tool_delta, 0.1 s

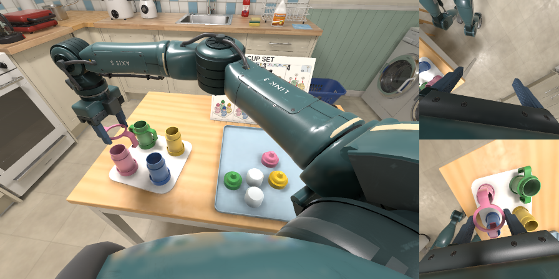R -275 337 368, 1 100 -1, 28 0 96, 63. L -429 154 -73, 0 100 0, -85 0 -53, 110. Base. Head -32 45. Camera 525, 0 71 71, 100 0 0

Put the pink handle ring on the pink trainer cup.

R523495528499501500490 L500500500500500500500 B500500500
